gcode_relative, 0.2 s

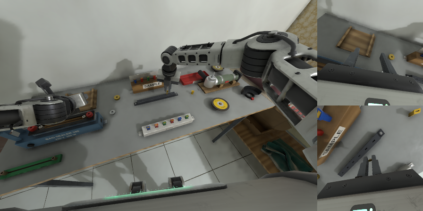R 558 -106 91, 10 -3 -99, -34 -94 0, 11. L 474 329 154, 77 27 -57, 33 -94 0, 60. Base. Head -6 52. Camera 115 -8 517, 61 -6 -79, -10 -99 0

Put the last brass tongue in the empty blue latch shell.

T1 G91 G1 X-22.8 Y-4.7 Z2.7 A0.9 B1.5 C-20.1 S0.0
